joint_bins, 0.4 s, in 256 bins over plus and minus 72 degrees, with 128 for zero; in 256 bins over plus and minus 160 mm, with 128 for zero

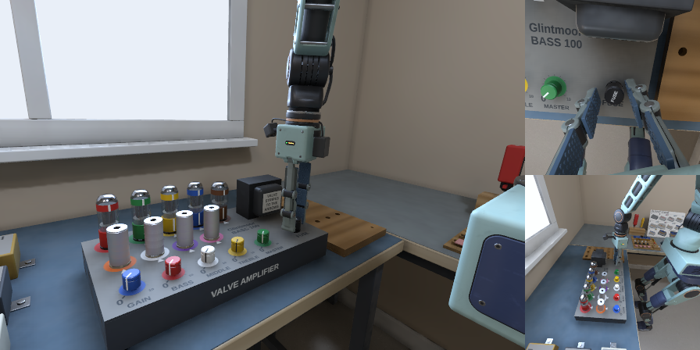R joints -34 36 -37 127 45 31 120, 409 13 87, 0 1 -100, 36 -93 -1, 39. Torso joints 388. Base. Camera 51 382 297, 76 -60 -24, -61 -79 5

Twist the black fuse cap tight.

136 125 138 128 117 125 94 72 128 128 128 128
